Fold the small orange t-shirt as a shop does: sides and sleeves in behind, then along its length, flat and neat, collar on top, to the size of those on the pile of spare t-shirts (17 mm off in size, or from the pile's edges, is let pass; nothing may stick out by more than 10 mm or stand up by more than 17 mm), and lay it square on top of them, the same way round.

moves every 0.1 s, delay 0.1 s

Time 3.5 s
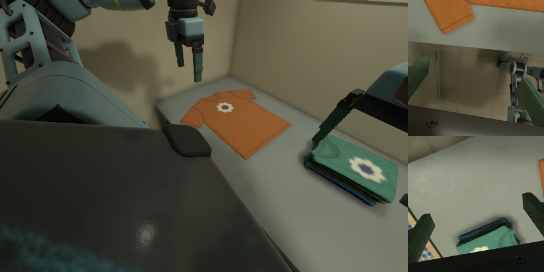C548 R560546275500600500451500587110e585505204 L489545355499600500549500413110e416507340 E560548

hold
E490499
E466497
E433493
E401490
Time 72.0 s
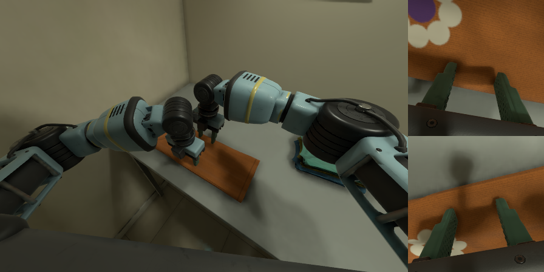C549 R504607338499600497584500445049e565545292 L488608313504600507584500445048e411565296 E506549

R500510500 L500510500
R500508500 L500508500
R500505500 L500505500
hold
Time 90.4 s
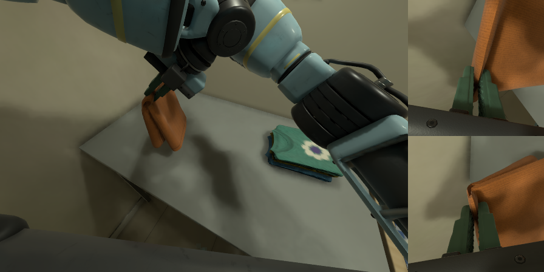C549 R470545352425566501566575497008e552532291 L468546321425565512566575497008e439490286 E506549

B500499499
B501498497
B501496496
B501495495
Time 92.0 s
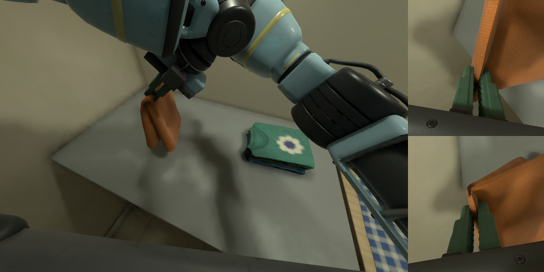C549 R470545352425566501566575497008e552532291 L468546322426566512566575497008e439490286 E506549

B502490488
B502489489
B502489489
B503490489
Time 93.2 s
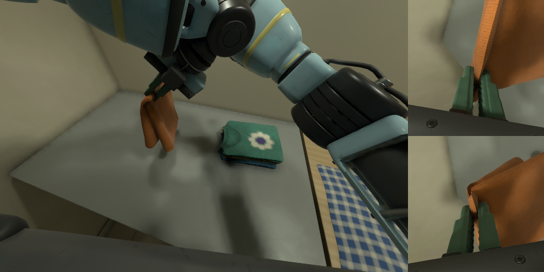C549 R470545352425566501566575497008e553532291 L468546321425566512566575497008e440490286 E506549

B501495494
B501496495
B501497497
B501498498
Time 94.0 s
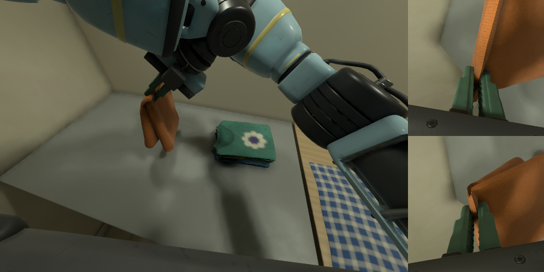C549 R470545352425566501566575497008e553532291 L468546321425566512566575497008e440490286 E506549

hold
hold
hold
hold
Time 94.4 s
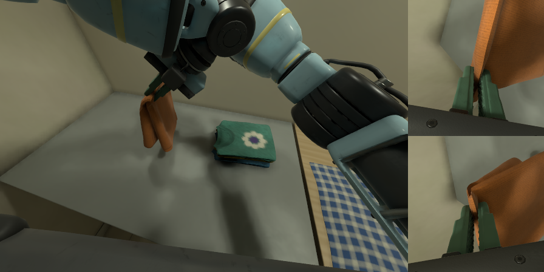C549 R470545352425566501566575497008e553532291 L468546321425566512566575497008e440490286 E506549

hold
hold
hold
hold
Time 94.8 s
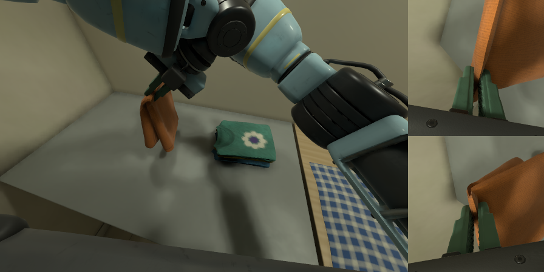C549 R470545352425566501566575497008e553532291 L468546321425566512566575497008e440490286 E506549

hold
hold
hold
hold
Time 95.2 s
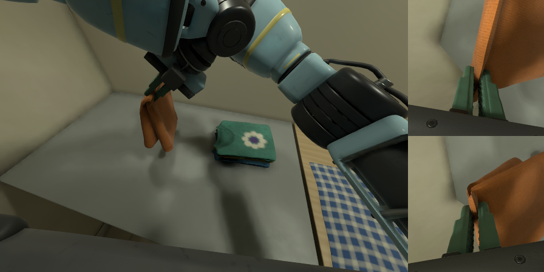C549 R470545352425566501566575497008e553532291 L468546321425566512566575497008e440490286 E506549

hold
hold
hold
hold
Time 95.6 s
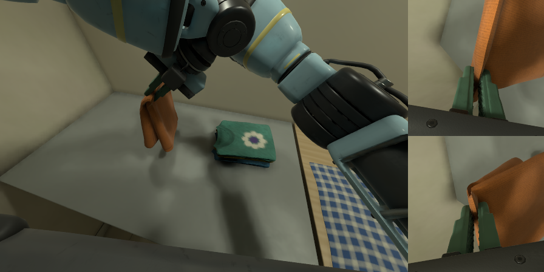C549 R470545352425566501566575497008e553532291 L468546321425566512566575497008e440490286 E506549

hold
hold
B500499499
B500498496
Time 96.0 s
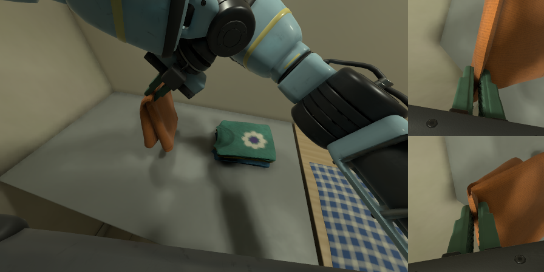C549 R470545352425566501566575497008e553532291 L468546321426566512566575497008e440490286 E506549

B499497494
hold
hold
hold
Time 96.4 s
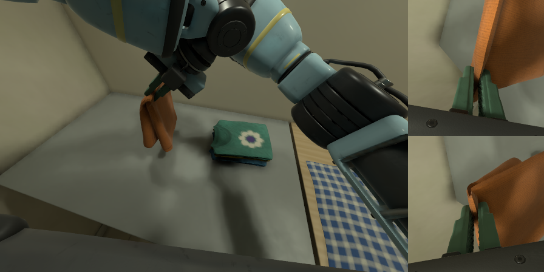C549 R470545352425566501566575497008e553532291 L468546321425566512566575497008e440490287 E506549

hold
hold
hold
hold
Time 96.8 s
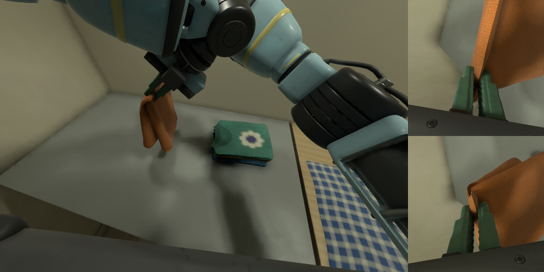C549 R470545352425566501566575497008e553532291 L468546321425566512566575497008e440490286 E506549

hold
hold
hold
hold
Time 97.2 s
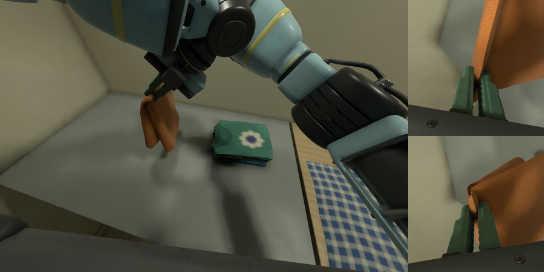C549 R470545352425566501566575497008e553532291 L468546321425566512566575497008e440490286 E506549

hold
hold
hold
hold
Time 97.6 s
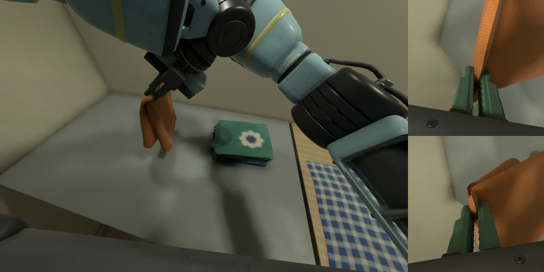C549 R470545352425566501566575497008e553532291 L468546321425566512566575497008e440490286 E506549

hold
hold
hold
hold
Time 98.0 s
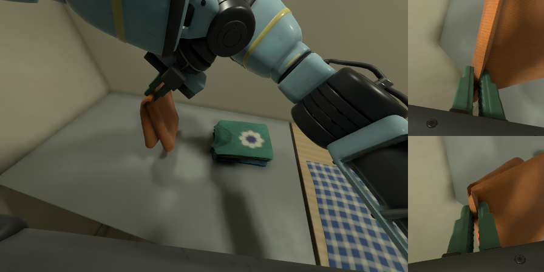C549 R470545352425566501566575497008e553532291 L468546321425566512566575497008e440490286 E506549

hold
hold
hold
hold
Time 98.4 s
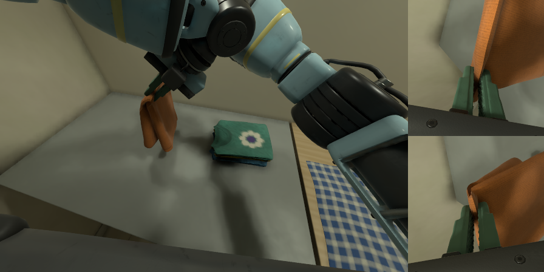C549 R470545352425566501566575497008e553532291 L468546321425566512566575497008e440490286 E506549

hold
hold
B500500496
B500500483
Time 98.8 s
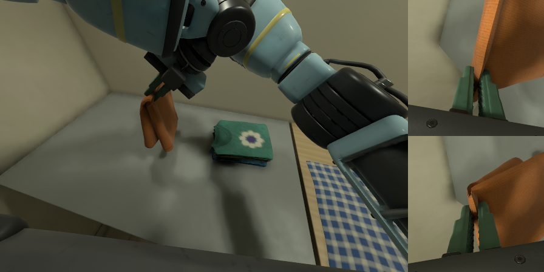C549 R470545352425566501566575497008e553532291 L468546321425566512566575497008e440490286 E506549

B500500465
B500500451
B500500444
B500500446
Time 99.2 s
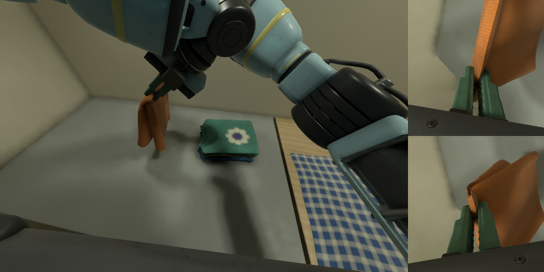C549 R470545352425566501566575497008e551532292 L468546321425566512566575497008e438490285 E506549

B500500456
B500500473
hold
hold
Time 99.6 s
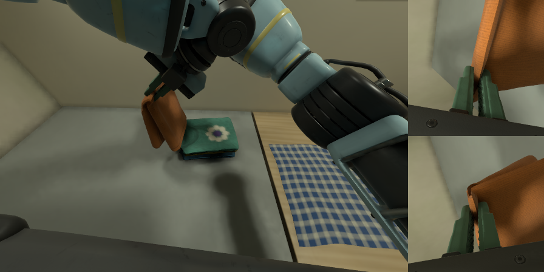C549 R470545352425566501566575497008e553532291 L468546321425565512566575497008e440490286 E506549

hold
hold
hold
hold
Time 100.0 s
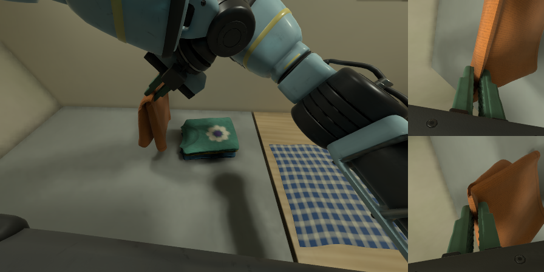C549 R470545352425566501566575497008e553532291 L468546321425566512566575497008e440490286 E506549

hold
hold
R500500500
hold
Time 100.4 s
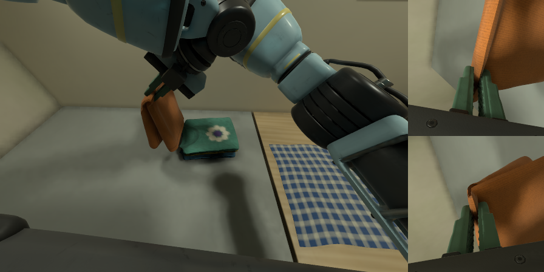C549 R470545352425566501566575497008e553532291 L468546321425566512566575497008e440490286 E506549

hold
hold
hold
hold
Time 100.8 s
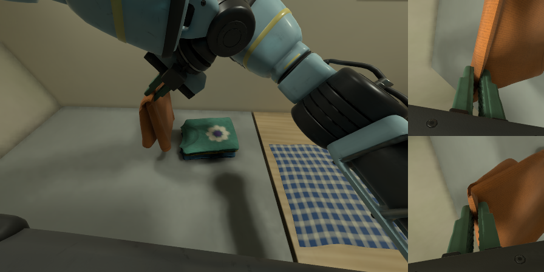C549 R470545352425566501566575497008e553532291 L468546321425566512566575497008e440490286 E506549

hold
hold
hold
hold
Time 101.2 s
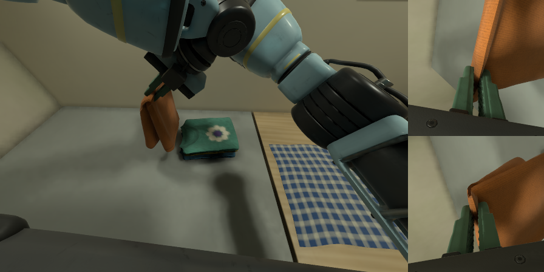C549 R470545352425566501566575497008e553532291 L468546321425566512566575497008e440490286 E506549

hold
hold
hold
hold
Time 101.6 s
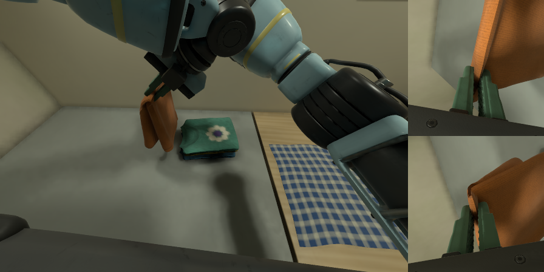C549 R470545352425566501566575497008e553532291 L468546321425566512566575497008e440490286 E506549

hold
hold
hold
hold
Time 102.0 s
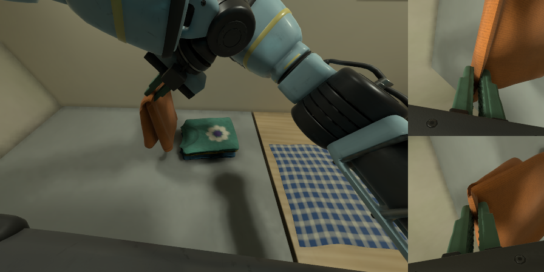C549 R470545352425566501566575497008e553532291 L468546321425566512566575497008e440490286 E506549

hold
hold
hold
hold
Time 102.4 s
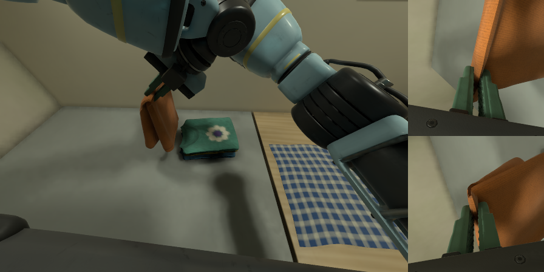C549 R470545352425566501566575497008e553532291 L468546321425566512566575497008e440490286 E506549

hold
hold
hold
hold
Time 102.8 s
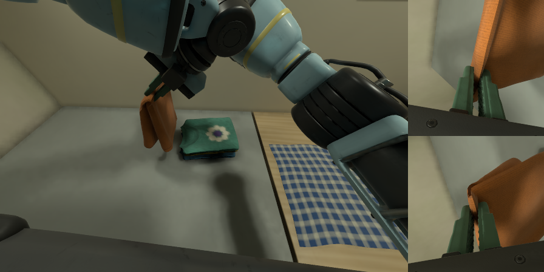C549 R470545352425566501566575497008e553532291 L468546321425566512566575497008e440490286 E506549

hold
R499502500500499501500 L500502500500499499500
R497504500500499502500 L500504500
R496506500500498504500 L500506499500498498500
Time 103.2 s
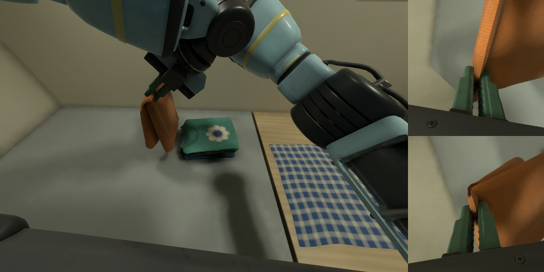C549 R470546352424565500565576497008e553533291 L468547322426566511566575497008e440490287 E506549

R495508500501497505500 L500508499501497496500
R496510500501496505500 L501510499501496495500
R497512500501496506500 L501512499500496495500
R499514500500495506500 L503514500500495495500
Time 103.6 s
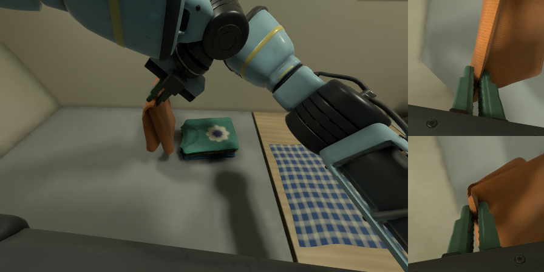C549 R468549351420560497560580502008e553537291 L468551321429570509570571502008e438491288 E506549

R502515500499495506500 L506515501500494495500
R503512500499496504500 L509512501500496495500
R505508501500498502500 L510508500500498495500
R509504501 L512505500500499496500
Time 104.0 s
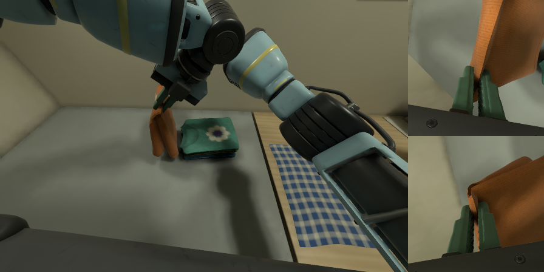C549 R469555351416554492554584504008e552542291 L471556321434575504575565506008e438495290 E506549

R514503501500500499500 L514503501501500496500
R517503502500500498500 L516503501501500496500e510499499
R518503502500500498500 L517503501500500497500
R517503501500500498500 L516502501500500497500
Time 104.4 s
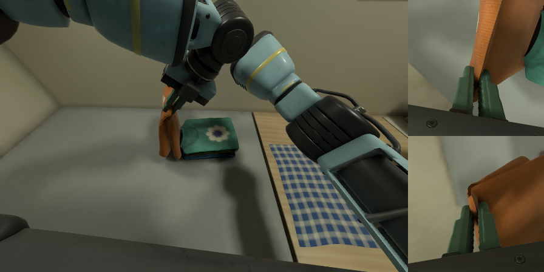C549 R475557352417555491555583505008e556544291 L477558322439579504579561508008e441495290 E506549

R516504501500500498500 L516504501500501496500
R515505502500500497500 L515505501
R515505502501500497500 L514505501500500497500
R514505501501500497500 L514505501500500497500
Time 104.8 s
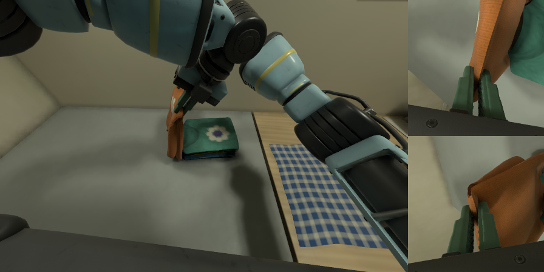C549 R482559353419558492558581505008e561545292 L484560322442581505581558507008e446497291 E506549

R514506501500500497500 L514506501500500497500
R514506502500500497500e509497500 L514507501501500497500
R513507502500500497500 L514507501501500497500
R513507501500500497500 L514507501500500496500
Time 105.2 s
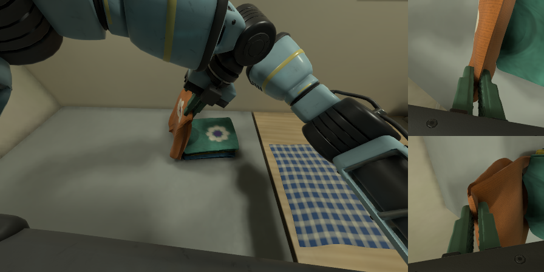C549 R487561353422561492561579505008e565545292 L489562323445584505584554508008e449499292 E506549

R513508501500500496500 L513507501500500496500
R513508502501500496500 L512508501500500496500
R513508502501500496500 L512509501500500496500
R512509501500500496500 L512509501500500496500
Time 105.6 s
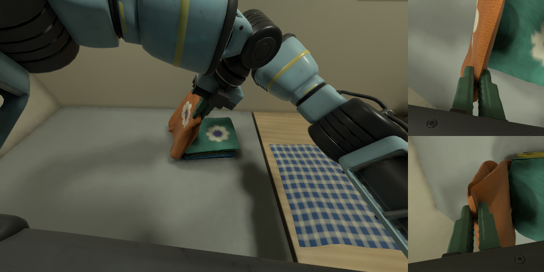C549 R494564354425566492566575506008e569545291 L496566324451587505587549508008e452502293 E506549

R511509501500500496500 L512509501501500496500
R509508501500500496500 L510508501501500496500e504501500
R508507501500500497500 L508506500500500497500
R506505500501500498500 L505504500500500497500
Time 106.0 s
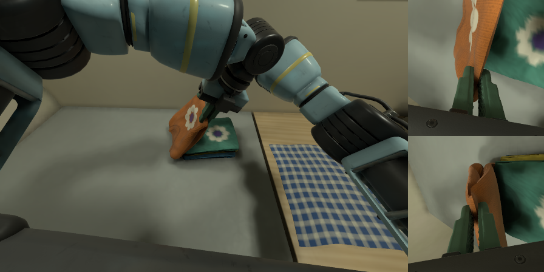C549 R498568354429570492570571506008e570546291 L500569324455589506589545508008e454504294 E506549

R504504500501500498500 L503504500
L502502500
R500500501
hold
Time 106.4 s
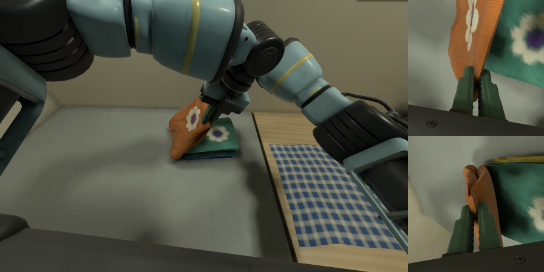C549 R499570354431572493572569507008e572546291 L502571324457590506590542508008e455505294 E506549

R500500500
L500500500
hold
hold
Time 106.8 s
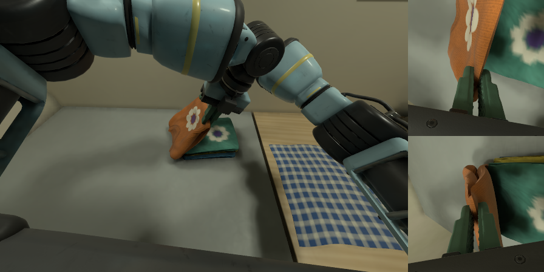C549 R499570354431572493572570507008e572546291 L502571324457590506590542508008e455505294 E506549

R501501500 L501501500500500499500
R503503500500500499500 L503502500
R505504501500500498500 L505504500500500498500
R507505501500500498500 L507506501500500497500
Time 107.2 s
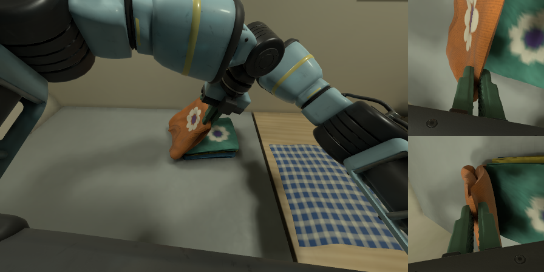C549 R500571354432573493572569507008e572546291 L503572324458591506591541508008e455505294 E506549

R508507501500500497500 L508507501500500497500
R509509501500500497500 L510508500501500497500
R510509501501500497500 L510509500501500497500
R511509501501500496500 L510509501500500497500
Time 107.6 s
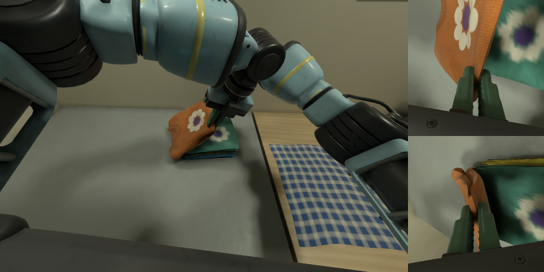C549 R504574355434575493575566507008e573547291 L506575325462592507592537509007e456507295 E506549

R510509501500500496500 L510508501500500496500
R510509501500500497500 L510508501500500496500
R510509501500500497500 L510509500500500497500
R510509501500500497500 L511510500500500497500
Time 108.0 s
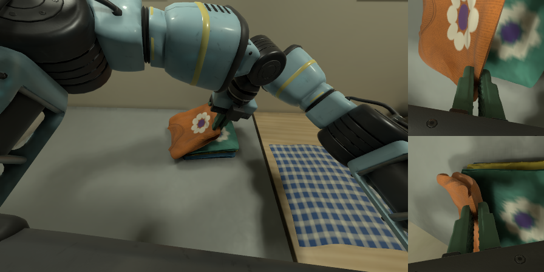C549 R508578355438578493578562507008e575548291 L511579325467594507594532509007e458510295 E506549

R510509501500500497500 L510509501501500497500
R510509501501500497500 L510508501501500497500
R510509501501500497500 L510509501500500497500
R510509501 L510509501500500497500
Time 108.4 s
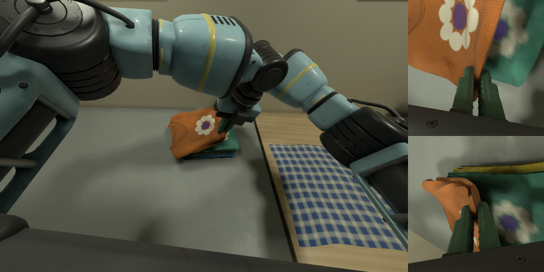C549 R512581355441581493580559508008e577549290 L515582325470595508595529509007e460513296 E506549

R510509502500501497500 L510509501500500497500e506503499
R510509502500501497500 L510509501500500497500
R510508501500500497500e505498499 L510508500500500497500
R510508501500500497500 L510508500500500497500
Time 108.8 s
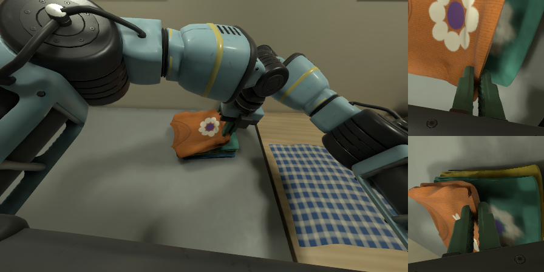C549 R517586356445583494583555507008e578550290 L519587326475596508597525509007e463515296 E506549

R510508501501500497500 L510509501500500497500
R510509501501500497500 L511509501501500497500
R510509501500500496500 L511508501501501496500
R510508501500500496500 L510508501500500496500
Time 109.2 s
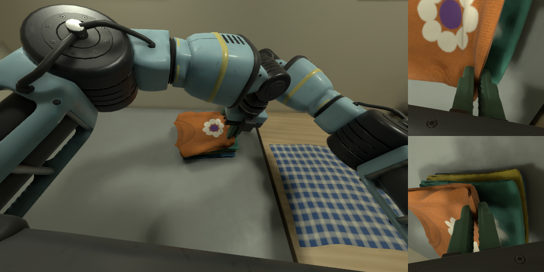C549 R521589356449586494585551508008e581550289 L524590326479597508598520509007e465518296 E506549

R508507501 L508507501500500497500
R508507501500500498500 L507506500500500498500
R506505501501500498500 L506505500500500498500
R504503501501500498500 L504504500
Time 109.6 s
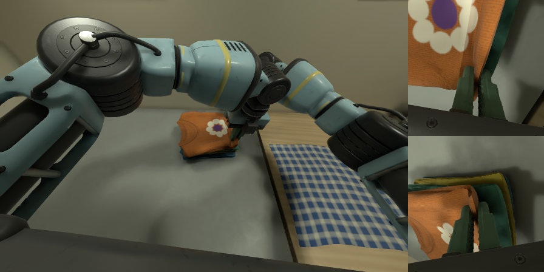C549 R525592356452587494587548508008e581550289 L527593326483598508598517509008e466521296 E506549

hold
hold
hold
L501500500
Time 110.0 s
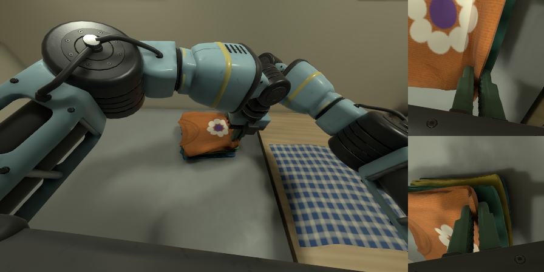C549 R526593357453588495588547508008e582550289 L528594326484598508598516509008e467521296 E506549

hold
R499499500 L500499500
R498498500 L498498500
R497496500500500501500 L496496500
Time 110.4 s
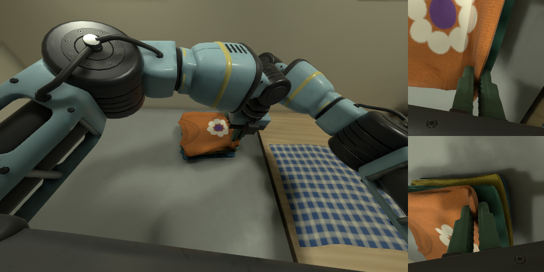C549 R526592357453588495588547508008e582550289 L528593327484598508598516509008e467521296 E506549

R495494500 L495494499500500501500
R494492499500500501500 L494492499
R493490499500500501500 L493491499500500501500
R493489500500500501500 L492489499500500501500
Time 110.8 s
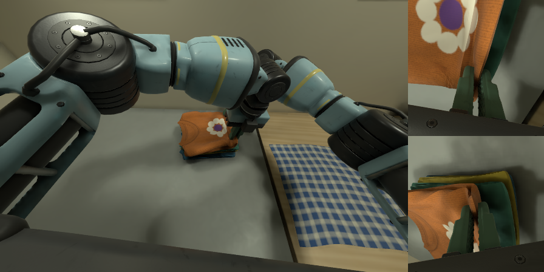C549 R523589356452588495587548508008e581550289 L526591326483598509598517509007e465520296 E506549

R491488500500500502500 L492487499500500502500e495489498
R490486499 L491486499e495487498
R490484499500500502500 L490484499499500502500
R489482499 L489482499
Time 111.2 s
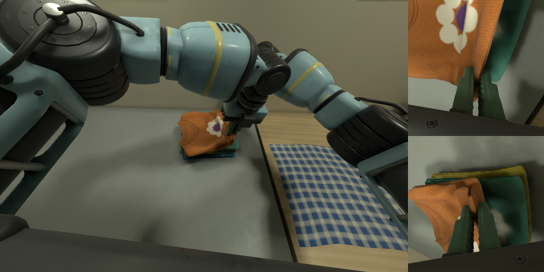C549 R520585356450587495586550508008e579547290 L522586326481598509598519509007e462515296 E506549

R489482499499500501500 L489482499500500501500
R490479499 L490480499500500501500
R491479499500500501500 L491479499
R492477500 L492476499
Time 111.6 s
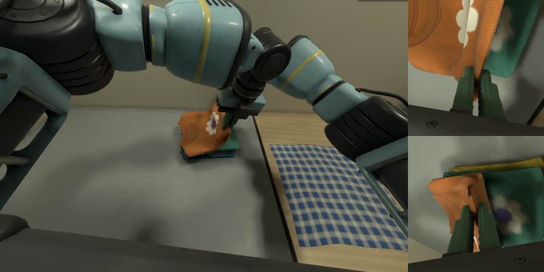C549 R515575356449586494585552508008e576544291 L517577326479597508597521509007e458511295 E506549

R493475500500500499500 L493474499
R492472500 L494473499e494485494
R492471500501500499500 L494471499e494484493
R493470500501500498500 L495470499500500499500e494485494
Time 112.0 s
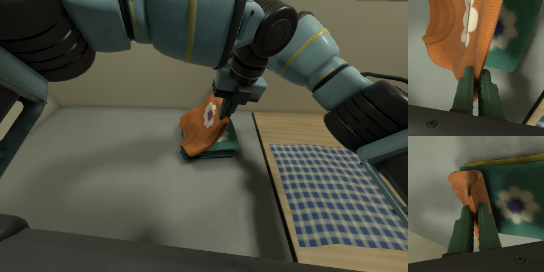C549 R512564355449586494585551508008e572537291 L514565325479597508597520509007e455505294 E506549

R494470500 L496470499e493486493
R494471500500500498500 L495471499500500499500
R495473500500500497500 L495472500500500499500
R494475500501500497500 L495475500500500498500
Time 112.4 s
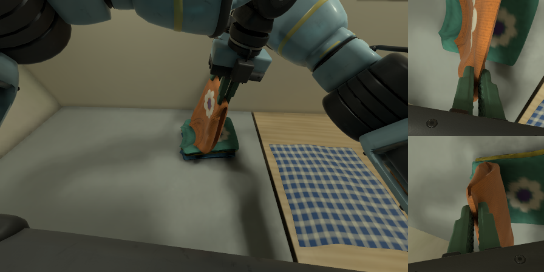C549 R509551355451587494587549508008e564528291 L512552325481598508598519509007e452499291 E506549

R495478500501501497500 L495478499
R497483500500500497500 L495483498500500499500
R498489500500500497500 L496488499500500498500
R499494498500502497500 L495493498500501498500
